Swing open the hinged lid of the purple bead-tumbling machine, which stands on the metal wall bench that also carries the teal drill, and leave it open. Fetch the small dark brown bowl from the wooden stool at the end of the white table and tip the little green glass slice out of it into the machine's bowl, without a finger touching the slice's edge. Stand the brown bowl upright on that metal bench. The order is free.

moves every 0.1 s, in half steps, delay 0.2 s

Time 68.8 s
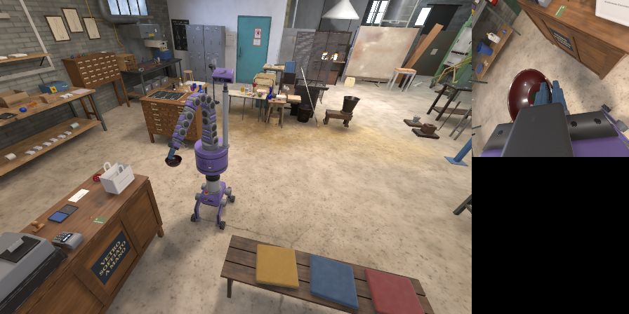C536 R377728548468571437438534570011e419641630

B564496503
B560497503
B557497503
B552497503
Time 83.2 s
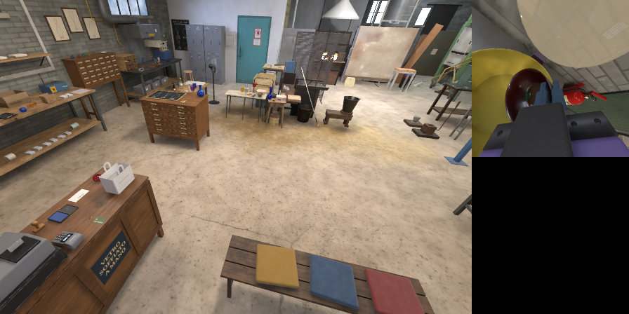C536 R283729000473556422433430473011e317663041

R524488506486484528500
R525490508484486529500
R525490510485486530500
R524492513482488529500e516520500
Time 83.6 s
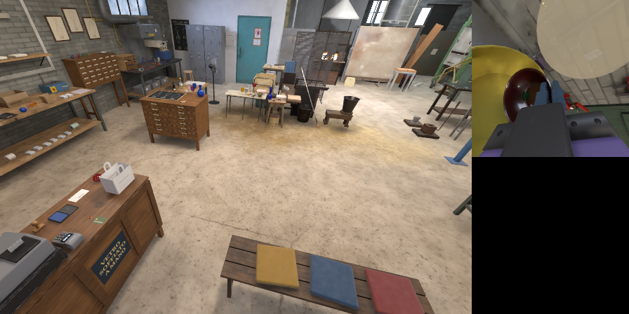C536 R288728000472541413454415474011e320664044

R524486515480490529500e518522498
R525486517480490529500
R525482517480492529500
R525482517480494528500
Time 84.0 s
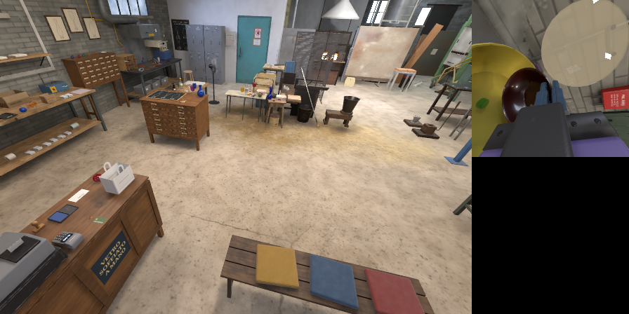C536 R293726000473523406476404484010e324667045

R522480515480496526500
R520484516483498523500
R511490512491500513500
R505492505495500505500
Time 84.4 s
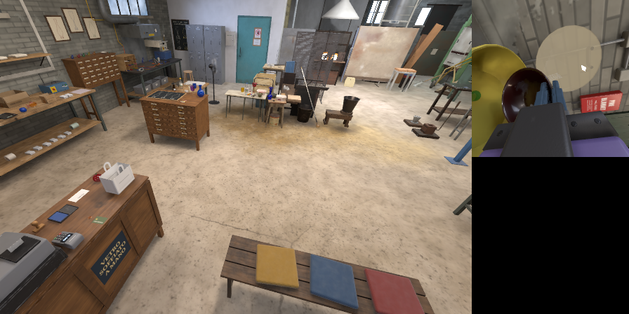C536 R298723000474504403496400497010e331672044

hold
hold
R496492499508500490500
R495486495516500480500
